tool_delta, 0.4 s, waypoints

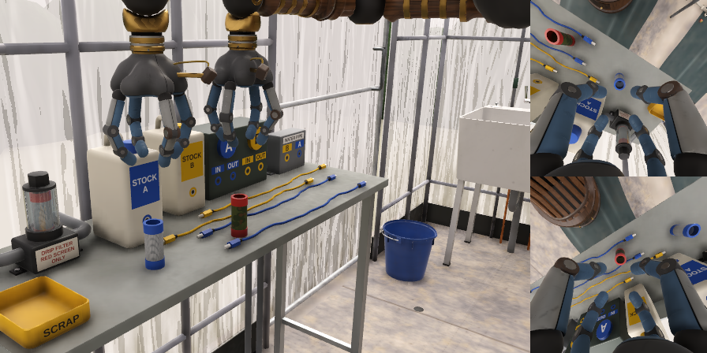R -45 231 1075, 0 100 0, -93 0 38, 66, tips 0 -43 179, 43 0 179, 0 43 179, -43 0 179. L -203 233 914, 0 100 0, 62 0 -79, 66, tips 0 43 179, 42 0 179, 0 -42 179, -42 0 179. Base. Camera 462, 1 29 96, 100 -2 0

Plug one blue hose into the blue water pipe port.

R500501586500500500501t500500500i500500500m500500500r500500500 L500499586500500500501t500500500i501500500m500499500r499500500 B500500500
